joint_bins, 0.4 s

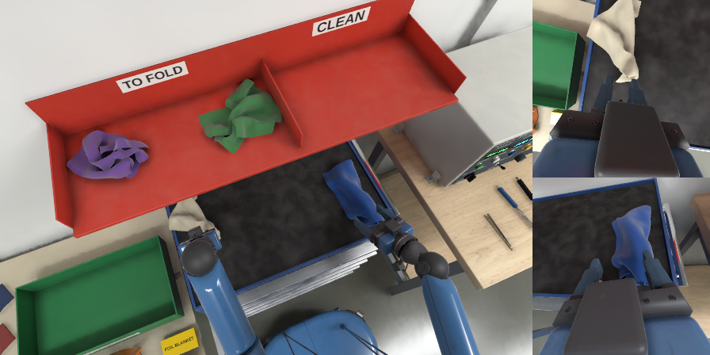R joints 14 -32 124 33 -38 -39, 427 -226 82, 86 13 -49, 15 -99 0, 72. L joints 6 4 116 1 -90 -2, 540 254 111, 48 2 -88, 5 -100 0, 30. Torso joints 841. Base. Camera 238 157 991, 42 -14 -90, -37 -93 -2

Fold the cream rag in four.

89 146 150 83 76 177 109 130 121 115 140 156 106 59 128 128 128 128
